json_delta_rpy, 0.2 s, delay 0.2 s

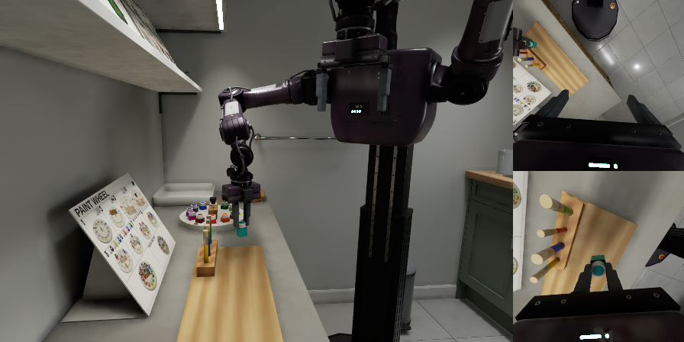R 397 -284 136, 1 0 -100, -94 33 -1, 25. L 490 82 486, 0 0 -100, 0 100 0, 110. Base. Camera 1091 334 470, -77 -62 -18, -63 78 1

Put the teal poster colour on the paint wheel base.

{"right": {"position": {"x": -39.2, "y": -36.2, "z": 1.9}, "rotation": {"roll": 0.0, "pitch": -0.2, "yaw": -2.7}, "grip": 0.00}}
